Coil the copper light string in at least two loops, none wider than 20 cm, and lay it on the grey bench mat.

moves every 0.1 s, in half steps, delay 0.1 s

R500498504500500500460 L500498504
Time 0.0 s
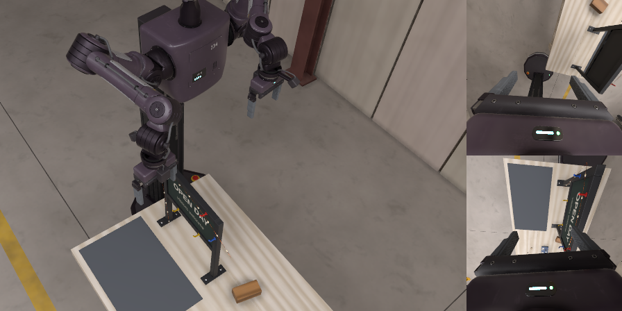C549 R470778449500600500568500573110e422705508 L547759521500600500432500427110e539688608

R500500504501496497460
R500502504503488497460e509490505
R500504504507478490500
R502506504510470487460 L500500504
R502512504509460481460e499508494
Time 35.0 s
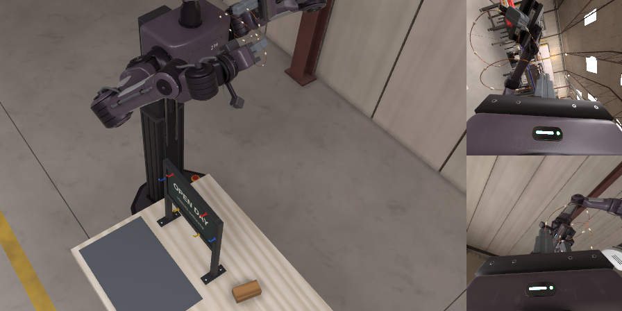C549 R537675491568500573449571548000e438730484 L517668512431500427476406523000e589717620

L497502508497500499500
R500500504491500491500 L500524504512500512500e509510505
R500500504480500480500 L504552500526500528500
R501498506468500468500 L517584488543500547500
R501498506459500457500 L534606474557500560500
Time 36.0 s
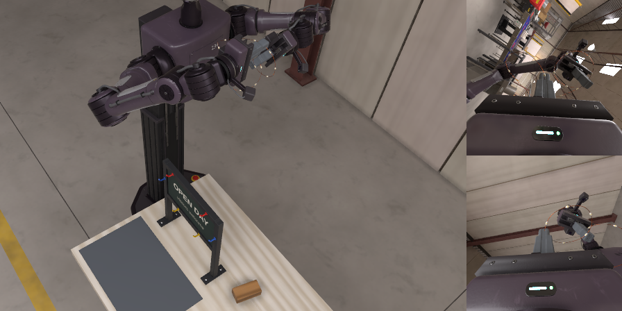C549 R537675490568500573495600504000e436730485 L533701498431499427542418461000e597737616

L507504497507500506540
L499496507500500500534
hold
R502498504
hold
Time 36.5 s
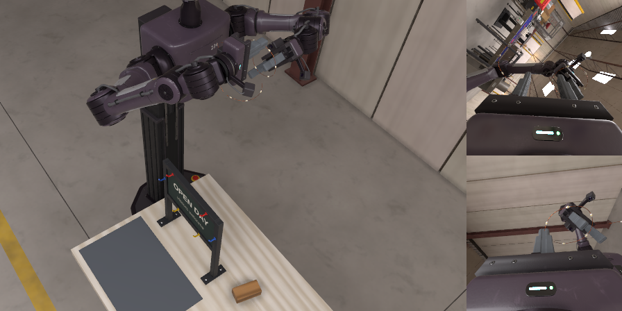C549 R536675491568500573500600500000e435730485 L535703496431499427546423457054e597740614

hold
hold
hold
hold
R499498507499500498500
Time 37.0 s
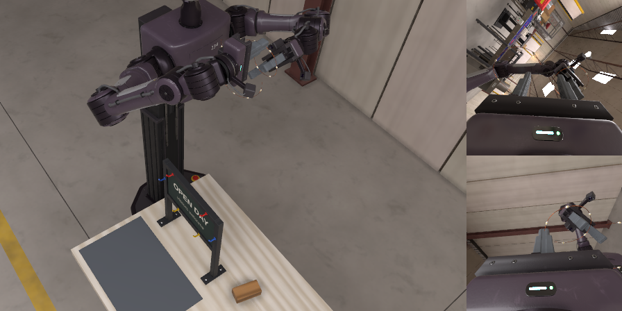C549 R537675490568500573499600500000e436730485 L535703495431499427546423457054e597739614

hold
hold
hold
hold
R500498504
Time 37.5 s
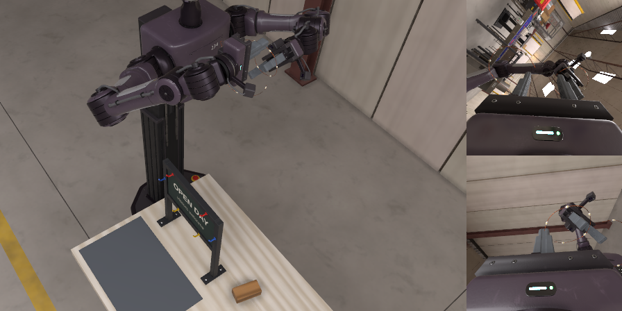C549 R537675491568500573500600500000e436730485 L535703495431499427546423457054e597739614

L501498506
L505498511
L512498517
L519498524
L522500530503500501482
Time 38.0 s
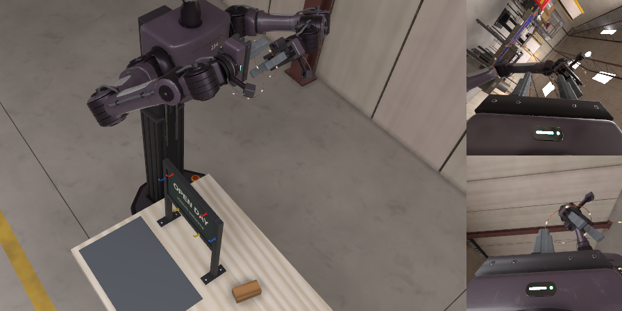C549 R537675490568500573500600500000e436730485 L537703497431499427546423457054e598740615

L519500529509500509500
L511500524516500517500
L501502517525500526500
L493502514533500536500
L489502514542500545500
